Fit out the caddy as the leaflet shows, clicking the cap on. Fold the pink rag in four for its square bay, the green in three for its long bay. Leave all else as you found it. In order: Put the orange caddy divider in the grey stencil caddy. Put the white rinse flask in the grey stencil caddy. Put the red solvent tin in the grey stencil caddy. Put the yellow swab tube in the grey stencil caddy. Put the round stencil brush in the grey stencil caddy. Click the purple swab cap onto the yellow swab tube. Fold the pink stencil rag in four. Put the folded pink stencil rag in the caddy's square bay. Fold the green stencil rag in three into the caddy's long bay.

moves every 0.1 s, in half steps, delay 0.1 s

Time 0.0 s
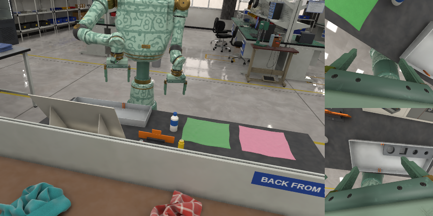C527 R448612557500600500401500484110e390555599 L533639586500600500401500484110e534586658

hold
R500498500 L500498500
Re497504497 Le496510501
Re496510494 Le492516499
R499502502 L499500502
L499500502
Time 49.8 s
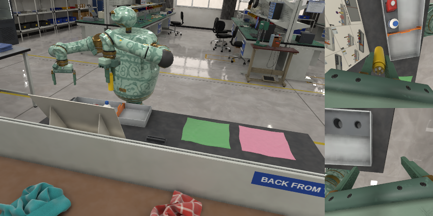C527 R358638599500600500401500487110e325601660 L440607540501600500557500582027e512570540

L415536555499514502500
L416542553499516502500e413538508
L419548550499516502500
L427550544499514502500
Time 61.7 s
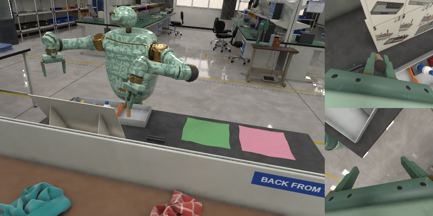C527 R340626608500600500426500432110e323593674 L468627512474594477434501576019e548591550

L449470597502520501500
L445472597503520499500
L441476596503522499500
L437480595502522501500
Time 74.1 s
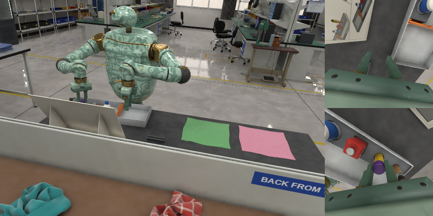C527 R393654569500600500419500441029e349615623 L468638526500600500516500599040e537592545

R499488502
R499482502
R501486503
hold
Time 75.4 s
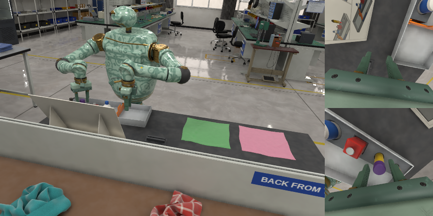C527 R393654569500600500419500441050e348614623 L467638526500600500516500599040e537592545

R500500500
R500496500
R500472500
R499448504
R489430513e478448497
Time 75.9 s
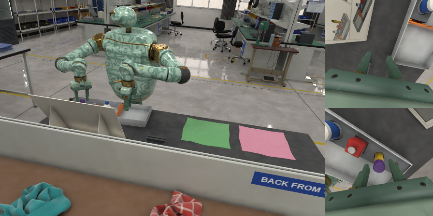C527 R393650569500600500419500441050e348612622 L467638526500600500516500599040e537592545

R478422526e468442508
R466424543501502498500e457440527
R455436556e451446544
R452456557e454462552
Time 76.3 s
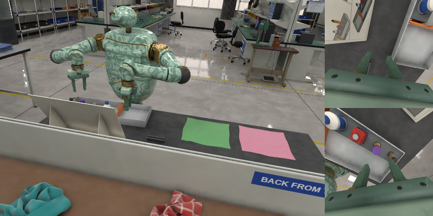C527 R387635575500600499419499441050e341600625 L467638526500600500516500599040e537592545

R459476549e464480549
R477490530
R492498512
hold
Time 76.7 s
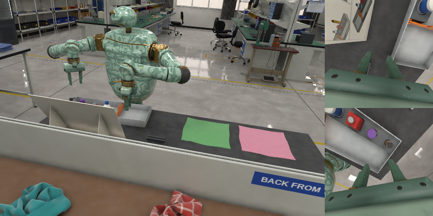C527 R380630584500600499419500441050e333595634 L467638526500600500516500599040e537592545

R500500500502500501500
hold
hold
B500502500
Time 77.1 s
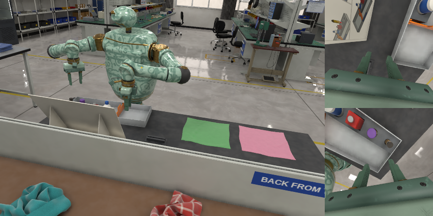C527 R380630584500600500419500441050e333595634 L467638526500600500516500599040e537592545

B499505501
B499509502
B498513504
B497517505
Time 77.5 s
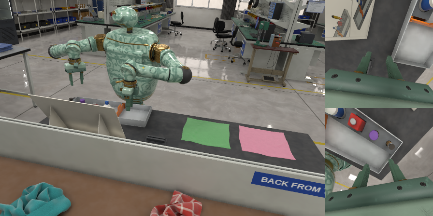C527 R383630582500600500419500441050e335595633 L471638525500600500516500599040e539592544

B497521505
B497524506
B496527508
B495531509
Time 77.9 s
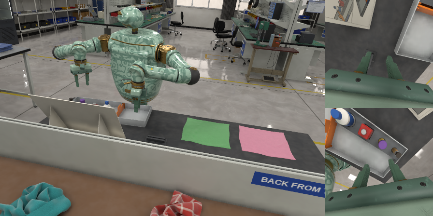C527 R393630578500600500420500440050e344595628 L482638522500600500514500599040e549592543

B495535509
B495538510
B494540511
B493543512
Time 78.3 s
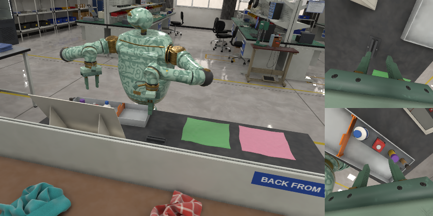C527 R411630571500600500422500437050e359595620 L501638518500600500511500599040e567592541

R501498503 B493546513
B493549514
B493551514
B492553514
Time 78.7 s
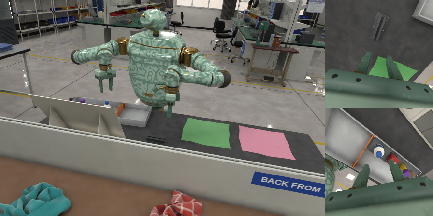C527 R434630563500600500425500434050e379595610 L526638513500600500507500600040e590592539

B491554515
B491556516
B491558516
B491559516
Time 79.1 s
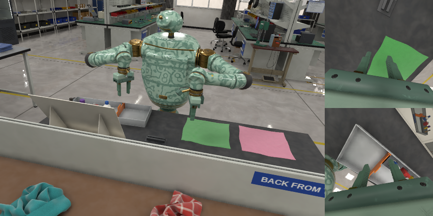C527 R461630554500600500428500431050e404595599 L555638509500600500503500600040e618592537

B491559516
B491560517
B491560517
B491560517
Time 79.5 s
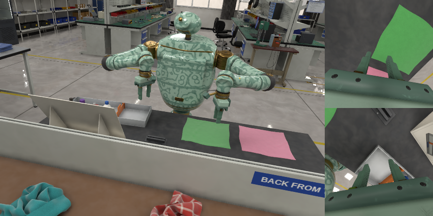C527 R491630546500600500431500427050e432595588 L587638506500600500498500600040e649592537

B491561517
B491560516
B491559516
B491559516
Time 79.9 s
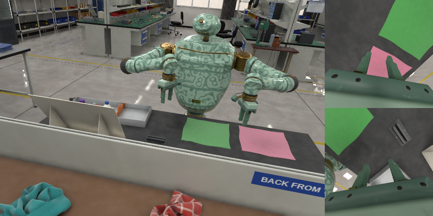C527 R522630540500600500435500424050e461595579 L620638504500600500493500600040e679592538

B491558516
B491556516
B492554515
B492553514
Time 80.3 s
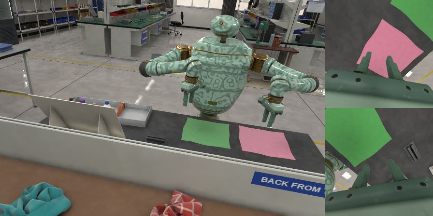C527 R551630535500600500439500421050e489595571 L651638504500600500488500599040e709592541

B492551514
B493548513
B493546513
R497500501 B493543512
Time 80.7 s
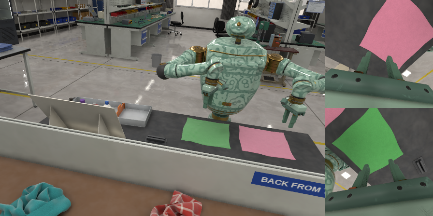C527 R577630532500600500442500419050e513595566 L678638506500600500484500599040e735592545

B494540511
B495538510
B495535509
B495531509
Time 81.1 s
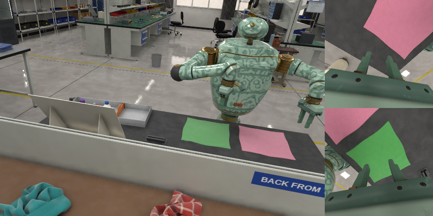C527 R598630531500600500445500417050e534595562 L699638507500600500481500598040e756592549

L499498502 B496527508
B497524507
B497521506
B497517504
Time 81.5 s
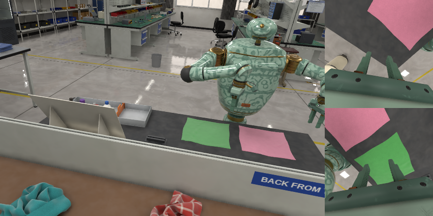C527 R613630530500600500447500415050e550595559 L715638509500600500478500598040e773592552

B498513503
B499509503
B499505502
hold
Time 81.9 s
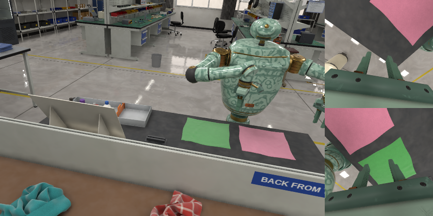C527 R618630530500600500447500415050e555595559 L720638510500600500477500597040e777592554

hold
hold
hold
hold
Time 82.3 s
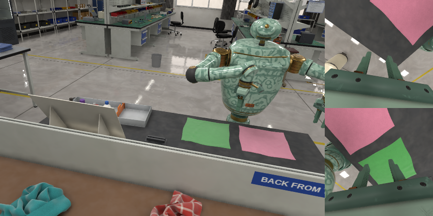C527 R618630530500600500447500415050e555595559 L720638510500600500477500597040e778592554

hold
R522498485500476500500 L478496520500488500500
R546496465500452500496 L457496538500472500500
R563502452500436500500e566506457 L441500554500462500500
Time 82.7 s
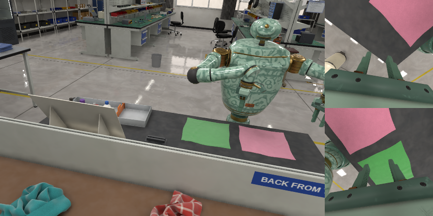C527 R621630528500600500458500409048e557595557 L717638513500600500471500596040e777592553

R570510446500426500500e576514459 L431504563500456500500
R572520445498420499500e583522463 L426510567502454501500
R574528445498418499496e586530473 L426516565502452501500
R572536447498418499500e586532479 L428524566502452501500
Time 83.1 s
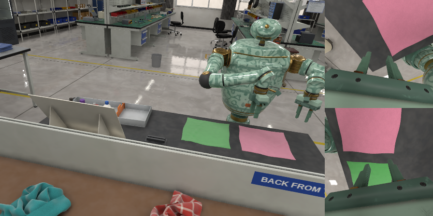C527 R636633516500600501511501401042e573598549 L702639525500600500442500582040e772589549

R569540448498420499500e587540486 L429530564500452500500
R567548449498420499500e587544492 L429536564500454500500
R563554452496418499500e590548502 L432540561502454501500
R558560457496418499500e593554513 L435546558501452503500
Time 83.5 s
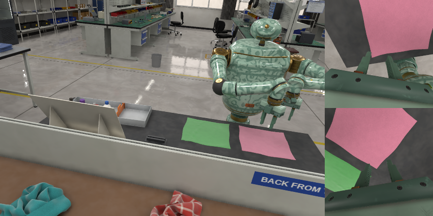C527 R650643505500600502565501424042e592606545 L687646539501600499418501557040e761589541

R554566462496420499500e589548518 L438552555499454502500
R543564468496430501500e572534517 L450554546499460502500
R529554476496444501500 L462546535501468503500
R517530487496468499500 L478528520502482501500
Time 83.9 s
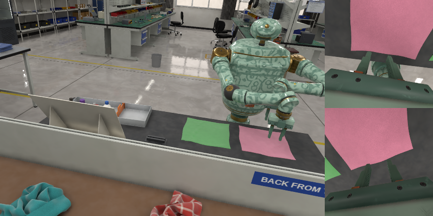C527 R660657497500600501595501469042e611614548 L676657549501600499404501528040e747594536

R506510496496488499500 L493510508500494500500
L499500502
hold
hold
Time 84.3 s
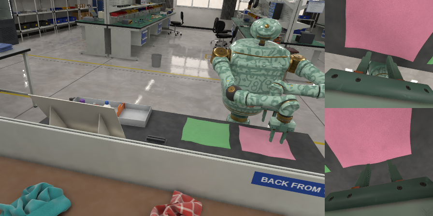C527 R661659496500600500598500478042e613615549 L674660551500600500403500522040e744597535

hold
R500498500
R502498501
L502500501
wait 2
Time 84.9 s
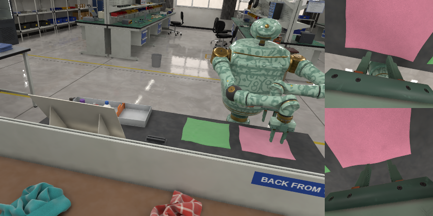C527 R662659496500600500598500478042e614615549 L674660551500600500403500523040e744597535

hold
R493520502500502500500 L494520500
R487542502 L490542499500502500500
R482556502500504500500 L488556498500504500500
R482558502 L488560498e492552512
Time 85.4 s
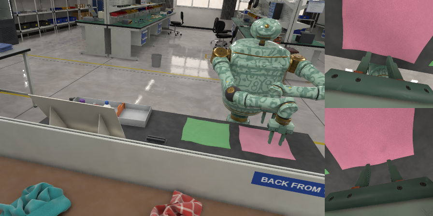C527 R660664497500600500597500477042e613618550 L673664551500600500403500523040e743600536

R486554504 L491554501
R495546502 L497544501
R500534500 L500534500
R500524500 L500524500
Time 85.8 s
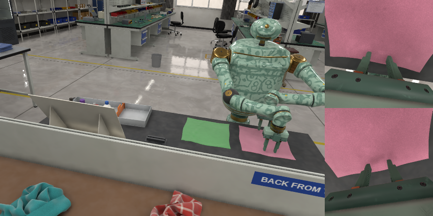C527 R658675497500600500597500475042e612622552 L671676550501600500403500524040e742609538

L500514500
R497508501500500500490 L500514500500500500490
R499508502502500501490 L500514500500500500490
R497508501502500501490 L500514500500500500490
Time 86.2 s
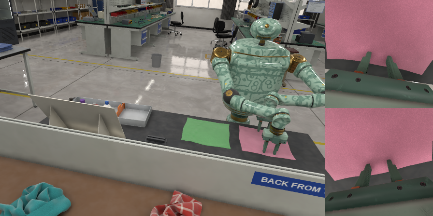C527 R658678497500600499597500476033e612623553 L671677550500600500403500525040e742611539

R497508501500500500490 L502514501500500500490
R497508501500500500490 L502514501500500500490
R498508499502502501490 L499514502500500500490
R500508500502502501492 L499514502500500500490
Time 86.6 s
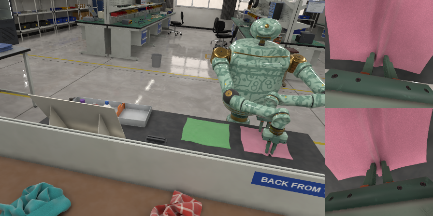C527 R658678497500600499597499476015e612623553 L671677550500600500403500525023e742611539

R498508499500500500493 L502514501500500500493
R498508499500500500495 L502514501500500500493
R498508499500500500495 L502514501500500500493
L502514501500500500495
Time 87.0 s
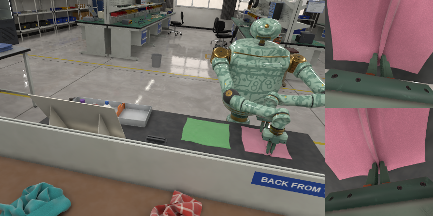C527 R658678497500600500597499475007e612623553 L671677550500600500403500525010e742611539

L502514501500500500495
hold
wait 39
R504482499 L504488499
R509456499 L509460499
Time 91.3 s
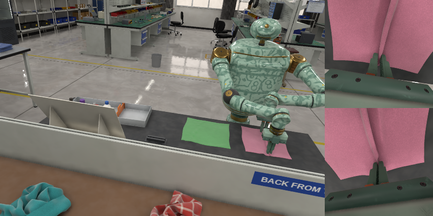C527 R658677497500600500597500475003e612623553 L672677550500600500403500525008e742611539

R511432498 L511434500
R513422500 L512424502
R513420498 L515422499
R517422495 L518424496e517444493
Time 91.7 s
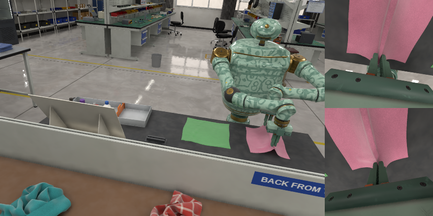C527 R661661496501600499597499475003e613617549 L674661550499600499403500525008e745598536

R521422495 L520426497503500499500e524446498
R525422496501500503500 L522426497e523444502
R525422496 L523424495e524440504
R523428495e516438484 L522428497e523444506
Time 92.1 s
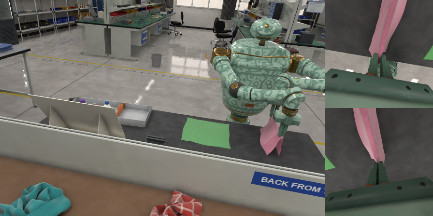C527 R666645495500600500597500476003e618606546 L679645548500600500403500525008e751586536

R514442496499500497500 L518442498501500498500
R504464499 L507464498499500496500
R486506504499500496500 L488506504500500494500
R470544508498500493500 L470542508498500493500
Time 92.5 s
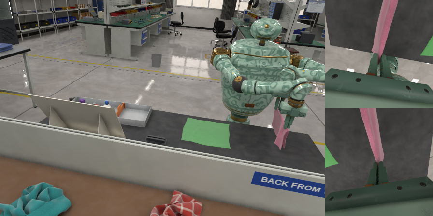C527 R668637495501600499597499476003e618600544 L681637548501600499403502525008e752579537

R452556511499500491500 L452554511496500492500
R444548514500500489500 L443550516497500490500
R441546517498500489500 L441546517497500490500e408526485
R443546516498500489500 L441546517497500490500e412530490
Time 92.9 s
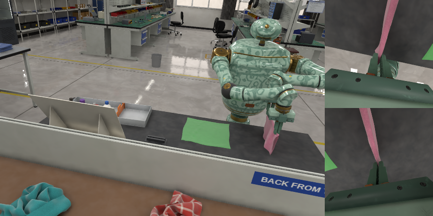C527 R657648497508600498597492475003e606611546 L671648550509600498403509525008e738582532

R444548514498500489500 L442548516497500490500
R444550514498500489500 L443550516497500490500
R446552515499500491500 L443552516496500492500
R449554514499500491500 L446554515496500492500
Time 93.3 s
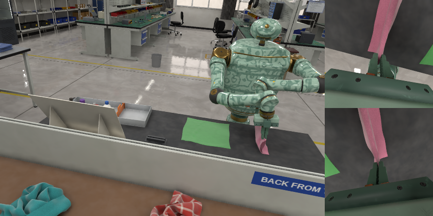C527 R645658500516599496595483475003e592623553 L659658554517599496404517524008e719588532

R453556513497500490500 L450556514497500490500
R454558511497500490500 L453558513499500491500e435548522
R458556511499500491500 L456556512498500495500
R467548510498500493500 L464550511497500497500
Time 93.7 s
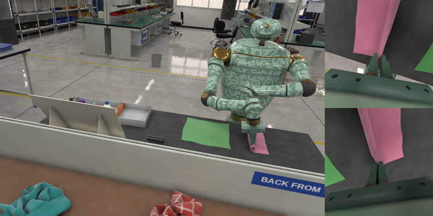C527 R634670503522597494594477476003e583632562 L649670556524597495406524524008e703596535

R481528506 L478530507
L492512504498502499500
hold
R502500501
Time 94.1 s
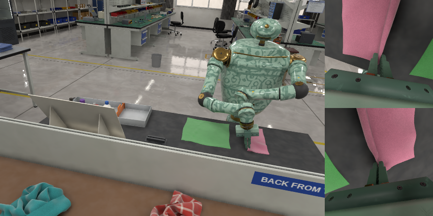C527 R631675504525597493594474476003e579636566 L645676557525597493407526524008e696601538

hold
R500500500500500500513 L500500500502500501510
L500500500502500501508
hold
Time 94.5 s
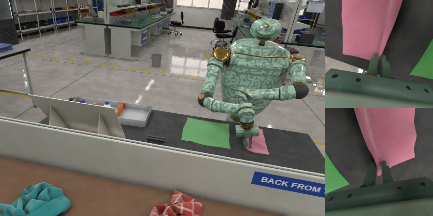C527 R631676504525597494594475476016e579636566 L645676557525597494407526524017e697601538

L499498502
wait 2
R502494501 L502496501
R501472503e499494496 L502472501
R499450504500502500503 L503448499500502500503
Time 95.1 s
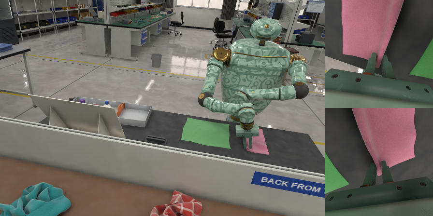C527 R631675504525597493594475476016e579636566 L645675557525597494406526524016e697601538

R494442506502512501500 L514440490499514502500
R487450512506526502507 L530450481498528506505
R481470523509544505500 L548472466497546508500e575500480
R480490533511558506506 L558492455499558510506
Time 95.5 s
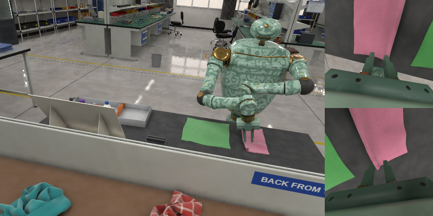C527 R630665505524597492591475467024e576632564 L648664555522597491409524534024e702593535

R486502540513564505500 L556500448500564513500
R491504544514566503506 L549502445502566513506
R499502546514566503500e480496508 L543502445502568511500
R505502546515566501503e486496504 L536502445502568511503
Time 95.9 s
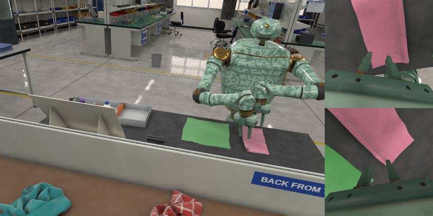C527 R626663514516598491563483424036e569630567 L660663543504599484436515576036e731602534

R515502548515566499500e489494500 L529500447505566510500
R522502546516566497500 L522500448507566509500
R529500544515566495500 L515500450507566509500
R537500540513564494500 L510500453507566509500
